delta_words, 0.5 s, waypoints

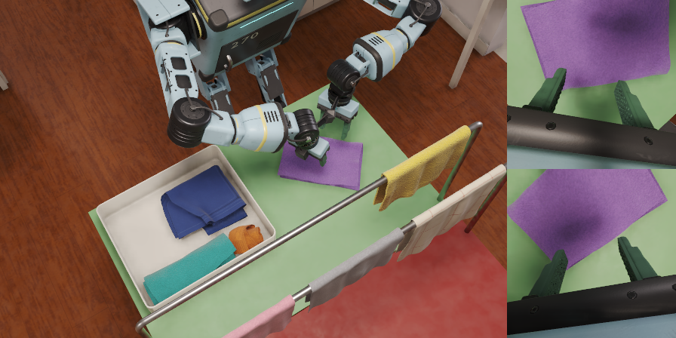R 108 1477 862, 15 98 13, 81 -5 -58, 67. L 178 1480 955, -7 97 -22, -82 7 57, 64. Base. Camera 2372, -4 87 49, 100 4 0

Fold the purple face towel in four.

R right 22 down 12 near 10 tipaway 3 ccw 21 tipleft 3 open 3 L left 21 down 13 near 2 tipaway 1 ccw 21 tipleft 4 open 5 B500500500
